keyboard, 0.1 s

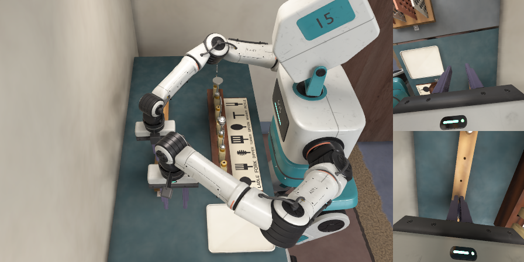R -130 1044 792, 3 100 0, 100 -3 4, 5. L -59 927 533, 0 100 0, -100 0 -3, 43. Base. Camera 1106, 0 75 66, 100 0 0

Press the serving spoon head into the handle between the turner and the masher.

R> r8 x5
